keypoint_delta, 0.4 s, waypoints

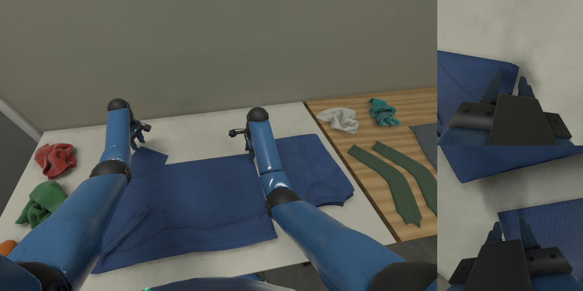R 143 717 518, 0 100 0, 16 0 -99, 40. L -379 716 566, 0 100 0, 37 0 93, 40. Base. Head 0 52. Camera 1585, 0 79 62, 100 0 0

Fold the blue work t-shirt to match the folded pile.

R506532503497500499498500499 L497533495500501497500500497 B500500500
